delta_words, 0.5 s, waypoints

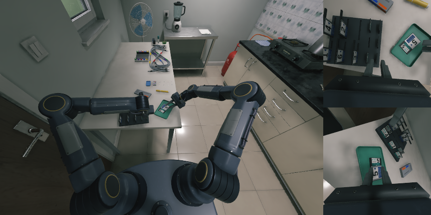R 51 647 518, -72 69 -1, -62 -64 45, 22. L -108 615 421, -5 93 37, 99 0 14, 20. Camera 702, 0 79 61, 100 0 0

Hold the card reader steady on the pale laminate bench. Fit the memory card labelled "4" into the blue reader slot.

R left 44 up 12 away 39 tipnear 10 cw 15 tipleft 2 open 56 L left 1 down 12
